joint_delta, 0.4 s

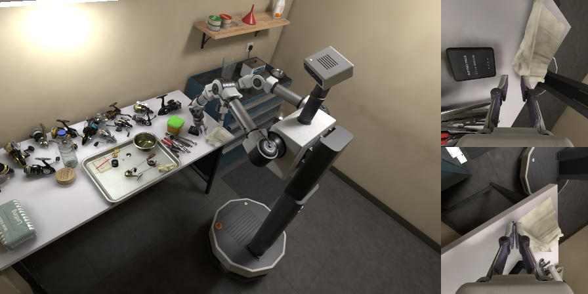R joints 97 -7 58 18 -59 107, 598 -129 780, -33 21 -92, -86 33 38, 1. L joints 107 -14 75 36 -45 104, 577 63 815, -21 -32 -92, -83 -45 34, 25. Torso joints 678. Camera -225 1028 1940, 40 -60 -70, -69 -70 21

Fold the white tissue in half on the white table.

R499500499500499501499 L534442641844701230497
